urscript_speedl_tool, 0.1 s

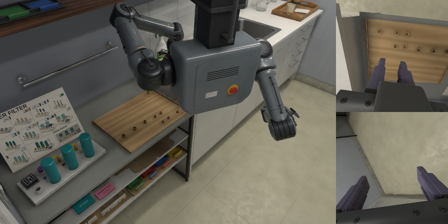R 724 1052 1138, 68 70 21, -65 71 -26, 94. L 19 828 1267, -6 100 -1, -75 -5 -66, 28. Base. Camera 1118, 0 65 76, 100 0 0

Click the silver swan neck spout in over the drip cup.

speedl(in_tool([0.000, 0.000, 0.000, 0.00, 0.00, 0.00]), a=5) # right
rq_move(0) # right
speedl(in_tool([-0.057, -0.014, 0.013, -0.04, -0.08, -0.74]), a=5) # left
rq_move(180) # left
set_base([0.000, 0.000, 0.00])
